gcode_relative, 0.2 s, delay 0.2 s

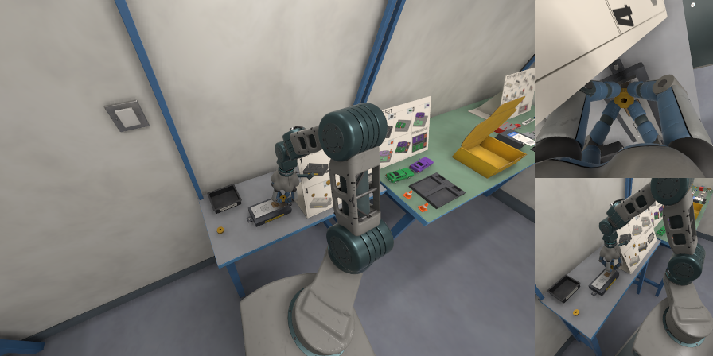R 503 -40 72, 0 0 -100, -53 85 0, 21, tips 0 -20 157, 20 0 156, 0 21 157, -20 0 156. Base. Camera 17 145 760, 66 -15 -74, -23 -97 0

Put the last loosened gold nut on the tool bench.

G91 G1 X0.0 Y0.0 Z0.0 A0.0 B0.0 C0.0 S6.8
M100 (thumb) 0.0 -5.2 2.7
M100 (index) 7.2 0.0 4.8
M100 (middle) 0.0 5.4 3.9
M100 (ring) -7.1 0.0 5.1
